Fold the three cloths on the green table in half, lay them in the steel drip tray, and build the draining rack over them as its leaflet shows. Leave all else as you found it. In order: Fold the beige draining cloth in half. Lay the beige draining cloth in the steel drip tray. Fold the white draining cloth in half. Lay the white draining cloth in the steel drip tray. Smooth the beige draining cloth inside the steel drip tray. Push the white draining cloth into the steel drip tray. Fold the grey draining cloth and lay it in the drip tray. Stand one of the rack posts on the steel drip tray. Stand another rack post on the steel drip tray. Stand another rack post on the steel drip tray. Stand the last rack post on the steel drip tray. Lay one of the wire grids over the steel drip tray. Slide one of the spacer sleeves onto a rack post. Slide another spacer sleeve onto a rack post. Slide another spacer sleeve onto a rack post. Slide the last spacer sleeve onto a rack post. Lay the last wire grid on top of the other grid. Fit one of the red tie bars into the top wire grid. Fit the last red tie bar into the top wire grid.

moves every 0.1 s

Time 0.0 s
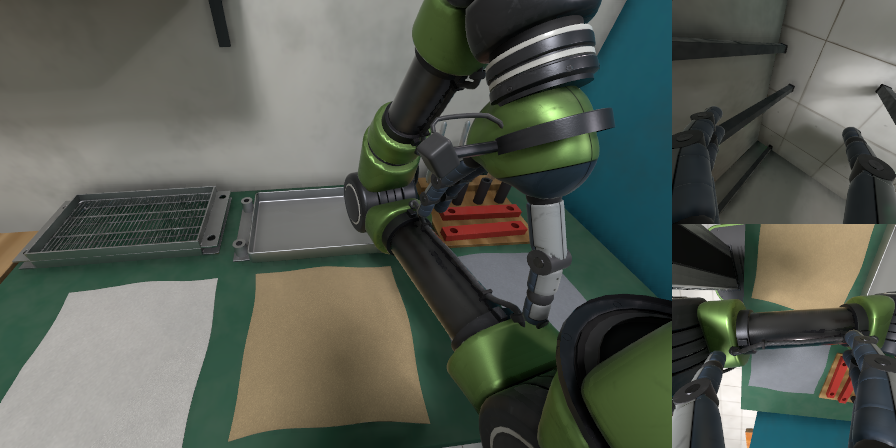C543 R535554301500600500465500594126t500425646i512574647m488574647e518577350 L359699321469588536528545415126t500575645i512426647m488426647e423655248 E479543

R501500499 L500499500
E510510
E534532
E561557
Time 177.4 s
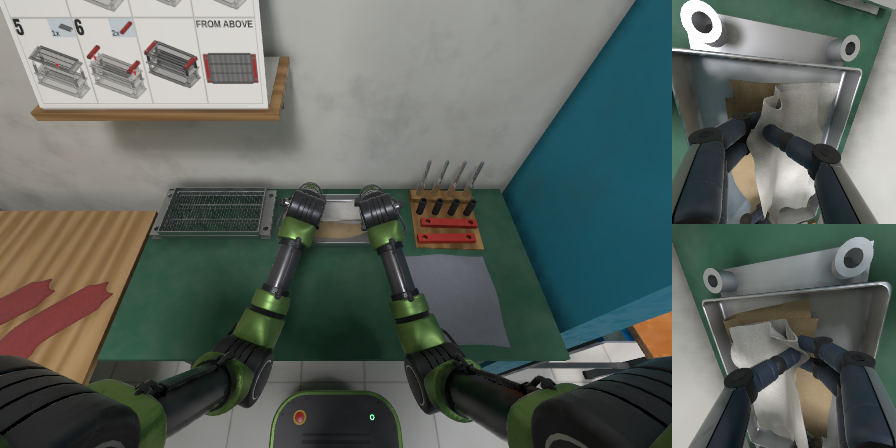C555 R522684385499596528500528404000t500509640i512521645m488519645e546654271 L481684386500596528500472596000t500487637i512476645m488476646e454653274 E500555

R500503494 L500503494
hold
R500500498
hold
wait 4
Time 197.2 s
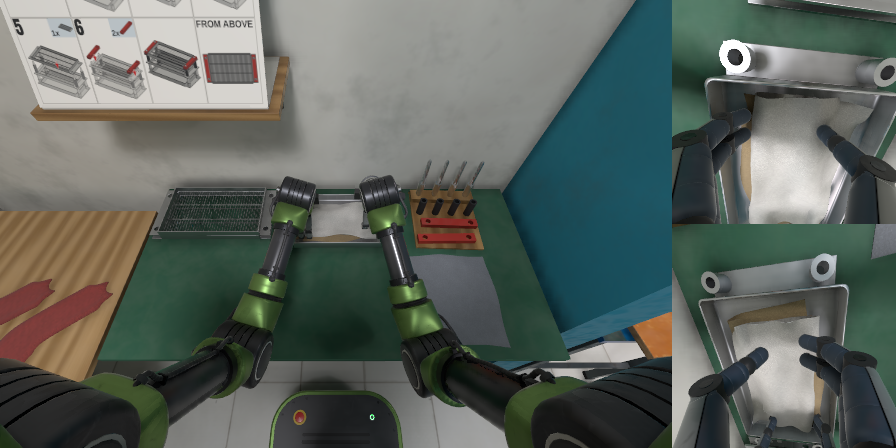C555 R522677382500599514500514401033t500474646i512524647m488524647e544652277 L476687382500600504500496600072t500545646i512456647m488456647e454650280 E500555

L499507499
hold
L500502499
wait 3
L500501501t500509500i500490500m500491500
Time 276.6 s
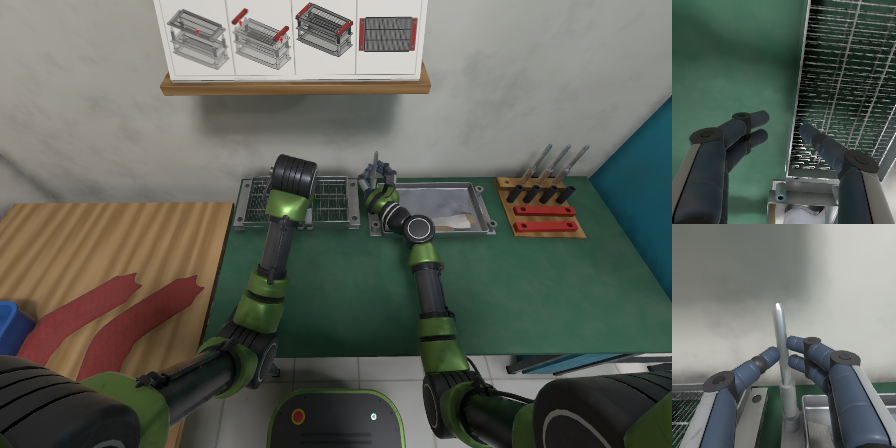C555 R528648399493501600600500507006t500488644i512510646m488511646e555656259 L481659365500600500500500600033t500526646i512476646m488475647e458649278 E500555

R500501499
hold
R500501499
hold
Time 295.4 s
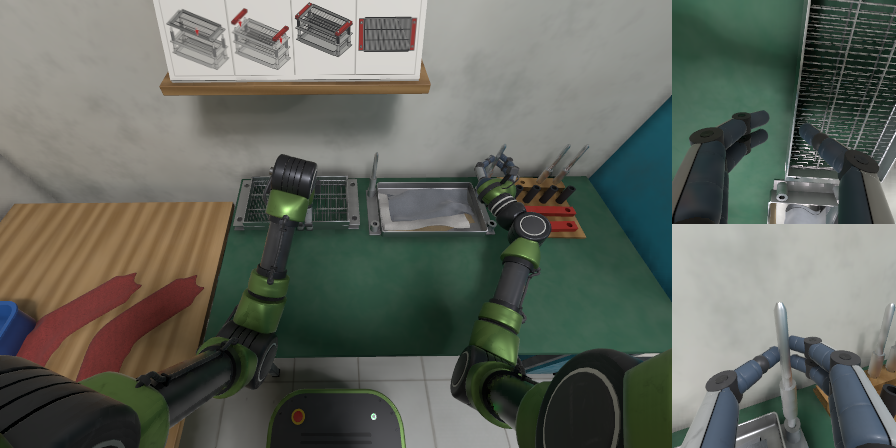C555 R610642401529500596596500471005t500489645i512511646m488511646e569653267 L481659365500600500500500600033t500526646i512476646m488475647e458649278 E500555

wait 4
R499499499
hold
R499500498
hold
R500500499
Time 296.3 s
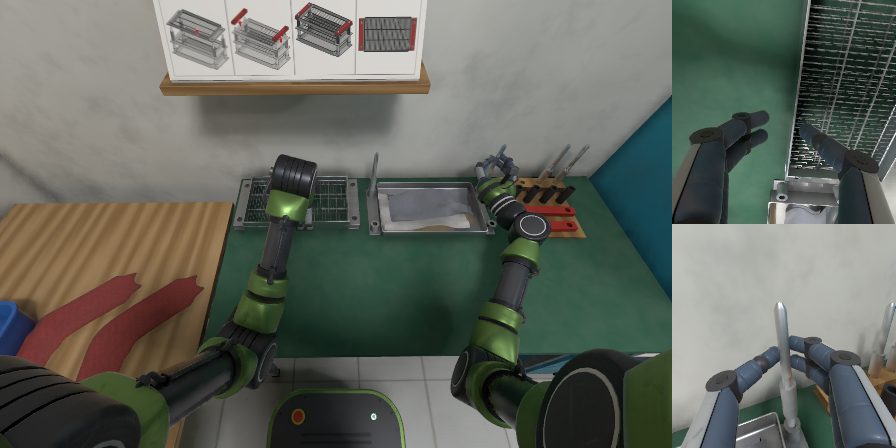C555 R610642401529500596596500471005t500489645i512511646m488511646e570653267 L481659365500600500500500600033t500526646i512476646m488475647e458649278 E500555

R500499499
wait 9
R499499499
hold
R499500499
hold
R499500499
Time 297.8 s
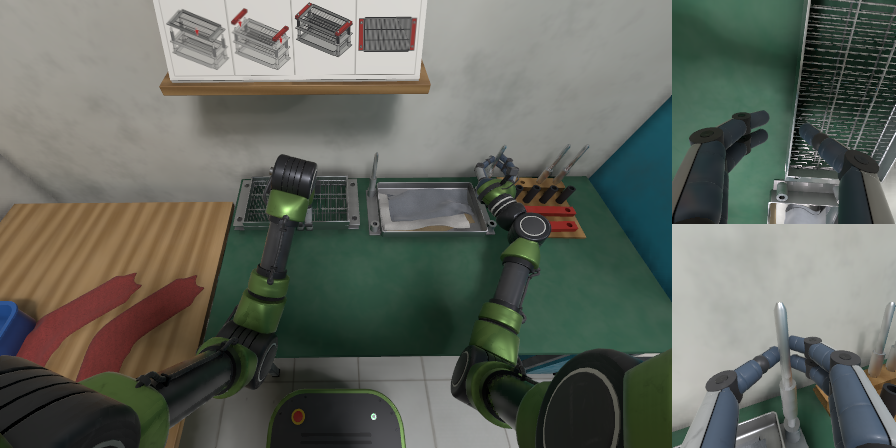C555 R610643401529500596596500471005t500489645i512511646m488511646e570653267 L481659365500600500500500600033t500526646i512476646m488475647e458649278 E500555

R499500499
R499500499
R499500499
R499501499
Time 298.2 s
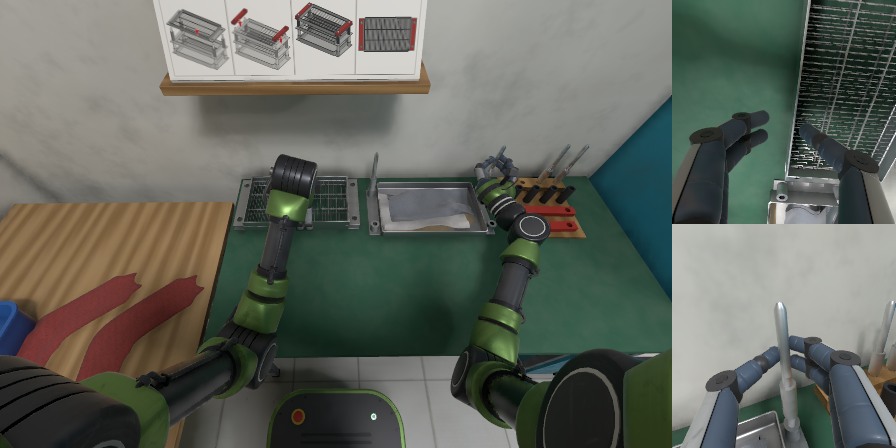C555 R610643401529500596596500471005t500489645i512511646m488511646e570653267 L481659365500600500500500600033t500526646i512476646m488475647e458649278 E500555

R499502499
R499504499
R499499499
hold
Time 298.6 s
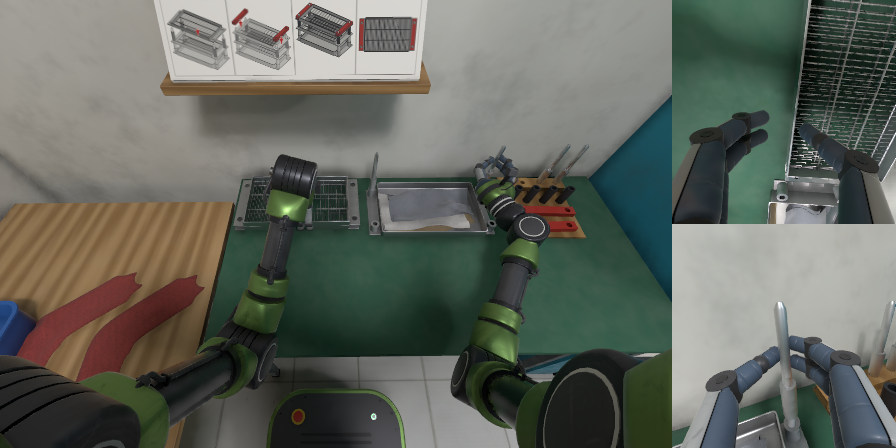C555 R610643401529500596596500471005t500489645i512511646m488511646e570653267 L481659365500600500500500600033t500526646i512476646m488475647e458649278 E500555

hold
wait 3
R500498499
R500497499
R500497500
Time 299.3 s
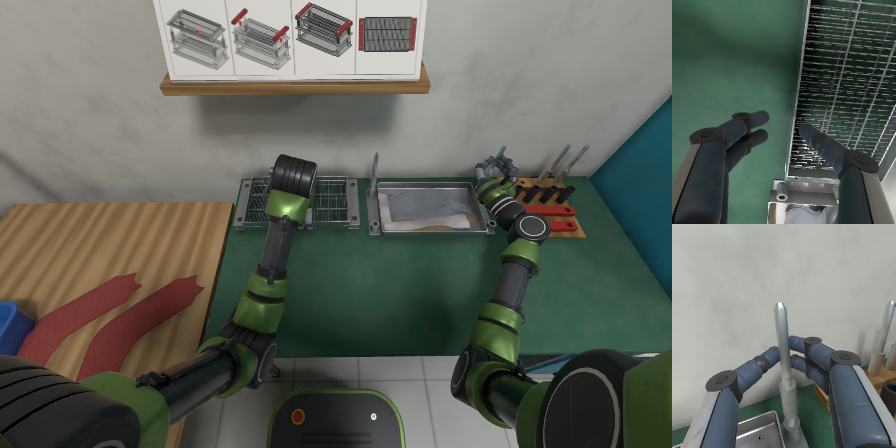C555 R610643401529500596596500471005t500489645i512511646m488511646e570653267 L481659365500600500500500600033t500526646i512476646m488475647e458649278 E500555

hold
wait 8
R499499500
hold
R499500500
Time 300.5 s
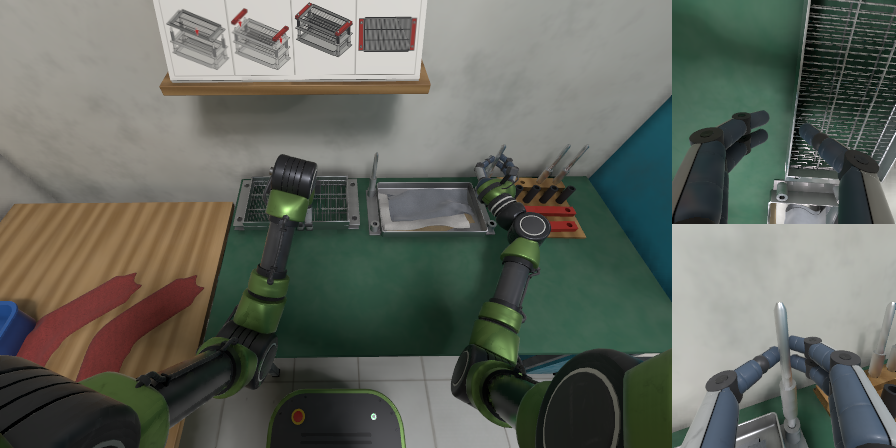C555 R610643401529500596596500471005t500489645i512511646m488511646e570653267 L481659365500600500500500600033t500526646i512476646m488475647e458649278 E500555

hold
R500500499
R500500499
R500501499
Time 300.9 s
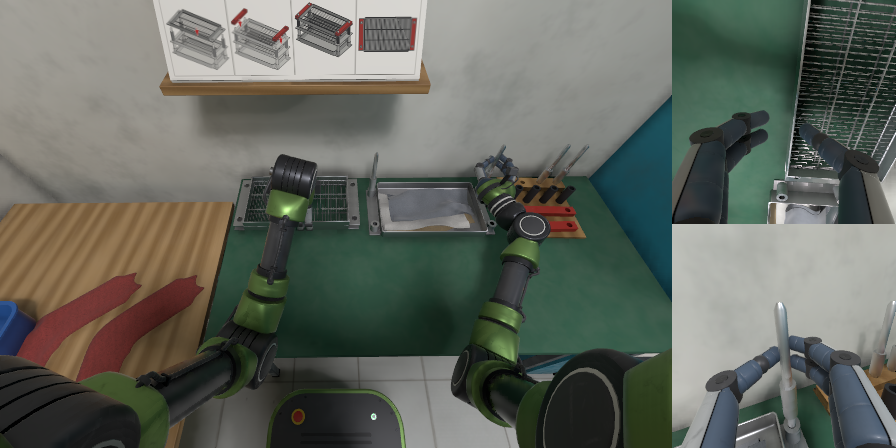C555 R610643401529500596596500471005t500489645i512511646m488511646e570653267 L481659365500600500500500600033t500526646i512476646m488475647e458649278 E500555

R499501499
R499502499
R499503498
R499504498
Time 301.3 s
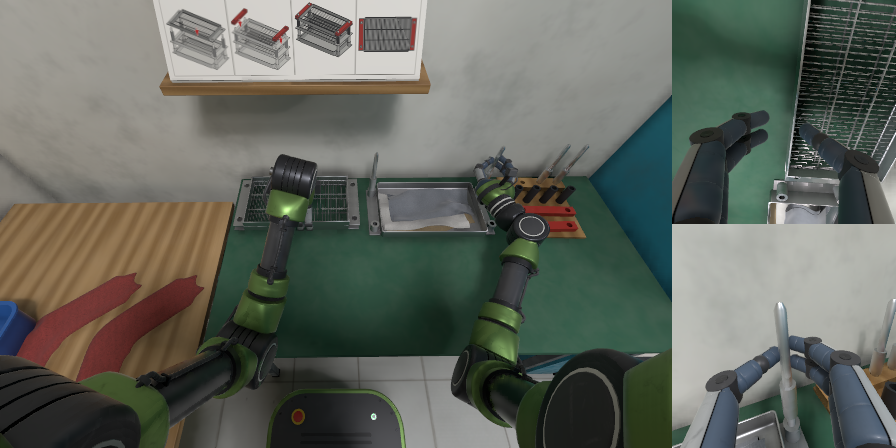C555 R610644401529500596596500471005t500489645i512511646m488511646e570653267 L481659365500600500500500600033t500526646i512476646m488475647e458649278 E500555

R499505499
R499505499
R499505499
R499505499
